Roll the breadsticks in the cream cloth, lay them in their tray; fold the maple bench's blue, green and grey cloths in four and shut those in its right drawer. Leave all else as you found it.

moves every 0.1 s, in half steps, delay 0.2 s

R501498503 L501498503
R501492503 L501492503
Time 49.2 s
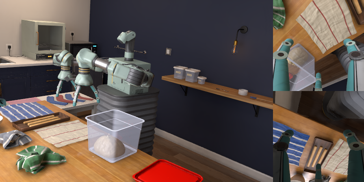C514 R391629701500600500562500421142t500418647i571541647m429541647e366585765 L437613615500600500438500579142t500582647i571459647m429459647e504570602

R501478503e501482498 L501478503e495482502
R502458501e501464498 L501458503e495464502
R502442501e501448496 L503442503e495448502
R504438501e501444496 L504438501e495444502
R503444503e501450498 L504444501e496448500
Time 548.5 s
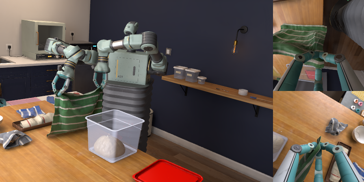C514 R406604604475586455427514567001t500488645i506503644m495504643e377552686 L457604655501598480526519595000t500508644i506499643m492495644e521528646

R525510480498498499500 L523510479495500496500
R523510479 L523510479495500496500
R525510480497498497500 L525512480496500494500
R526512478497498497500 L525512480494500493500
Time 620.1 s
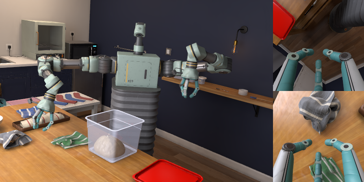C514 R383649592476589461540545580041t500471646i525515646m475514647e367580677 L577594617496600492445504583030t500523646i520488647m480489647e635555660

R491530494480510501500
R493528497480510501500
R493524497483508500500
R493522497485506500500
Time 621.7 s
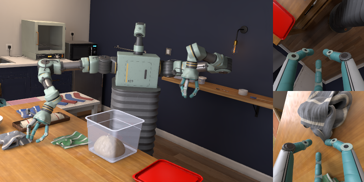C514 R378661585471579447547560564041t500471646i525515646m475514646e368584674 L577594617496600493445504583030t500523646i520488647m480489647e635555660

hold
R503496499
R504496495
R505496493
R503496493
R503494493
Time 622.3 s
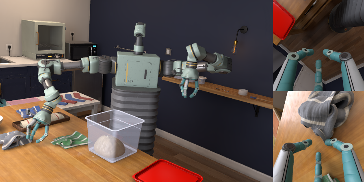C514 R379661584471579447547560564041t500471646i525515646m475514646e368584673 L577594617496600492445504583030t500523646i520488647m480489647e635555660

R503494493
R502494494
R502496494e504494484
R500496494e504494484
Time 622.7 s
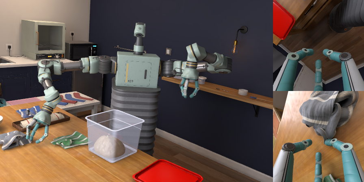C514 R379660582471579447547561564041t500471646i525515646m475514646e369584672 L577594617496600493445504583030t500523646i520488647m480489647e635555660

R501496492e505500487
R498496493e504504489
R498496493e504502489
R498496493
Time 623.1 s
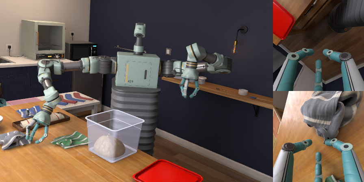C514 R379660581471579447547560564041t500471646i525515646m475514646e369584671 L577594617496600493445504583030t500523646i520488647m480489647e635555660

R500496494
hold
hold
hold
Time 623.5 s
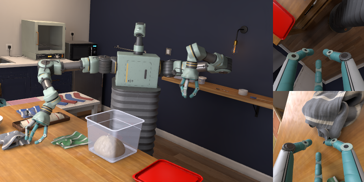C514 R378660580471579447547561564041t500471646i525515646m475514646e369584670 L577594617496600493445504583030t500523646i520488647m480489647e635555660

R497496501502508494500
R495496502503516488500t500503499i496497499m504498499
R493498502505524483500t500503500i498499500m502499500
R493498502505526483500i497498499m503498499
R495498502505528483500t500506498i493496497m508495497
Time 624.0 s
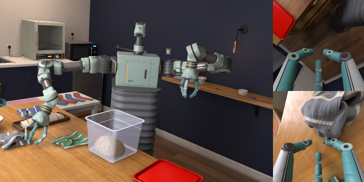C514 R378660580471581449552558562038t500473646i523514646m476514646e370584669 L577594617496600492445504583030t500523646i520488647m480489647e635555660

R495498502505528483500t500504501i497498501m503498501
R492498503505528483500
R492498503505528483500t500501501i500500502m500500502
R492498503507528483500t500503499i496498499m504498499
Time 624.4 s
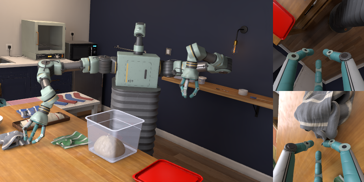C514 R377661580472585456567550555028t500478646i519511645m481511646e370584667 L577594617496600493445504583030t500523646i520488647m480489647e635555660

R493500502507528483500t500502500i498499500m502499500
R495500502507528483500t500504499i496498498m504498498
R495500502507530483500t500501501i499499501m501500501
R495500502508530484500t500503499i496497499m504498499
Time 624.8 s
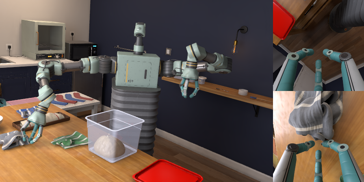C514 R375661580474589464579541545023t500480646i517510646m483510646e371584665 L577594617496600492445504583030t500523646i520488647m480489647e635555660

R495500502508530484500t500500501i500500501m500500501
R495500502510530487500t500503499i497498499m503498499
R495498502509528488500t500500501i501501501m499500501
R497498503506522491500
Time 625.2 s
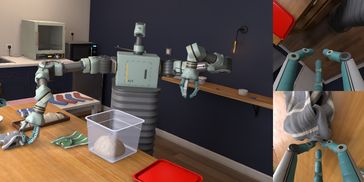C514 R374662580477593472589532532019t500482646i515508646m485509646e373585662 L577594617496600492445504583030t500523646i520488647m480489647e635555660

hold
Rt500499500
R501496503
hold
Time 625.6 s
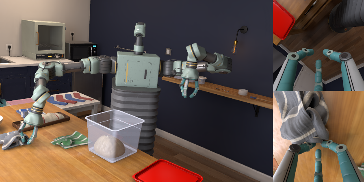C514 R373662580478595477594527523019t500482647i515509647m485509647e374585661 L577594617496600493445504583030t500523646i520488647m480489647e635555660

hold
R499498502503500499500t500503498i497498498m504498498
R499500504503500497500t500508496i491494495m510495495
R498500506506500496500t500513494i485491491m515491491
R497500507507500494500t500513495i484491491m515491491
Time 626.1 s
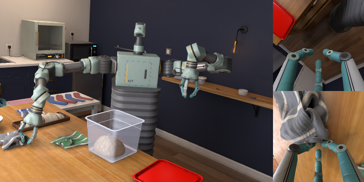C514 R373662581479595478594526523016t500484646i514508646m486508646e374585660 L577594617496600492445504583030t500523646i520488647m480489647e635555660

R497500507507500494500t500508496i489494494
R497500507505500493500t500508496
Rt500508496i488493493m508496496
hold
